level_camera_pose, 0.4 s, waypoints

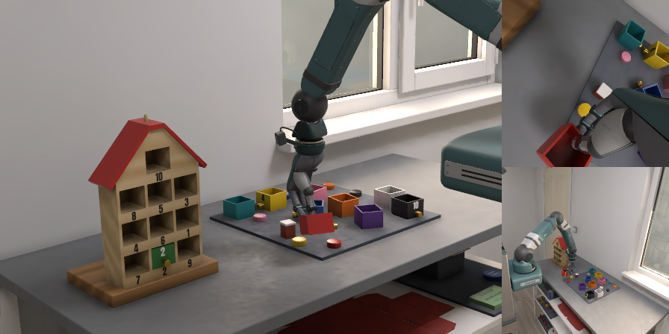R 111 556 1645, 25 81 -54, -35 59 73, 2, tips 15 39 125, 21 56 125, 4 54 125. Base. Camera 638, -1 26 97, 100 3 0
R528639661525581446465559573002t500500500i500500500m500500500 B500500500

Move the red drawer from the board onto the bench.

R525641656486580442517560578000t500502499i500499499m500499500
